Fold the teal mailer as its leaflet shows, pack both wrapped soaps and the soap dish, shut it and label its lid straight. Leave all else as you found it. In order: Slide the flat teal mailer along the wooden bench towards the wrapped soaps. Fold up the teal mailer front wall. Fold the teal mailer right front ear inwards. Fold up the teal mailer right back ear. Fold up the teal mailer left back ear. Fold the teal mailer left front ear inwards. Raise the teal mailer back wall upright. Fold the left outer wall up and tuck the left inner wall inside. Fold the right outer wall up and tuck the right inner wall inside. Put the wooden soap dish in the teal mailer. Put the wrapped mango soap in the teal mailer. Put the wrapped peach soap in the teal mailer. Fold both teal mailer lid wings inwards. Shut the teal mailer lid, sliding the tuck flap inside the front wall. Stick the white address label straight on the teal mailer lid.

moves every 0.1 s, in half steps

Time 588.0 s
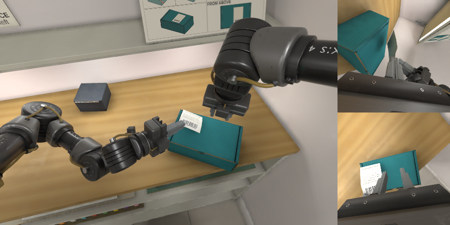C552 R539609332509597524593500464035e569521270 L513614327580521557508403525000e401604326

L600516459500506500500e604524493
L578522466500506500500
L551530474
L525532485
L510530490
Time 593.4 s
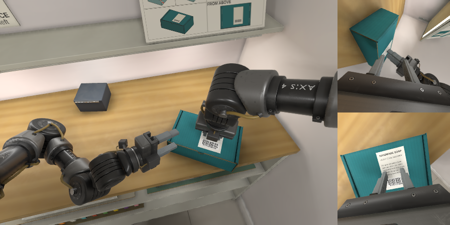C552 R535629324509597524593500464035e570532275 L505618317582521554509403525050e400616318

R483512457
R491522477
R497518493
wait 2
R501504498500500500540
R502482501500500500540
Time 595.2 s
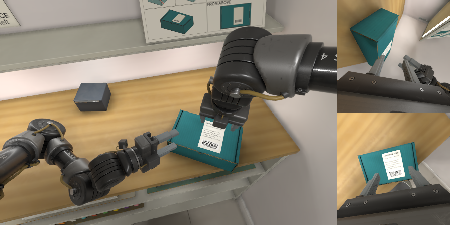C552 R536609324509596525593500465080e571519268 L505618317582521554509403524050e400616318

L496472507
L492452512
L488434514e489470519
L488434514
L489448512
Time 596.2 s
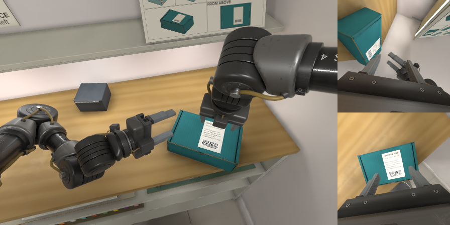C552 R536609324509596525593500465080e571519268 L502602321582521554509403524070e399605325

hold
hold
hold
hold
hold
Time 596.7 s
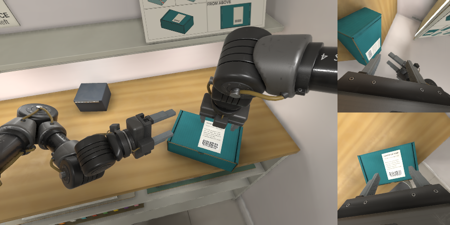C552 R536609324509596525593500465080e571519268 L502601321582521554509403524070e399605325

done
